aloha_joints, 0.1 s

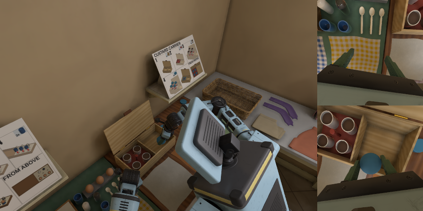R joints 131 29 -94 101 -97 73 -137, 570 -63 125, 32 19 -93, 51 -86 0, 59. L joints 112 69 -62 126 89 -98 45, 446 315 149, 21 -4 -98, -18 -98 0, 91. Torso joints 337. Base. Camera 15 581 1141, 51 -57 -65, -75 -67 0
[1.954, 1.210, -1.085, 2.204, 1.556, -1.714, 0.790, 0.82, 2.291, 0.501, -1.634, 1.759, -1.689, 1.274, -2.385, 0.54, 0.337, 0.000, 0.000, 0.000]

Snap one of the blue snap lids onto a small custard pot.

[1.952, 1.212, -1.086, 2.205, 1.555, -1.711, 0.789, 0.82, 2.291, 0.405, -1.642, 1.687, -1.684, 1.260, -2.387, 0.44, 0.338, 0.000, 0.000, 0.000]
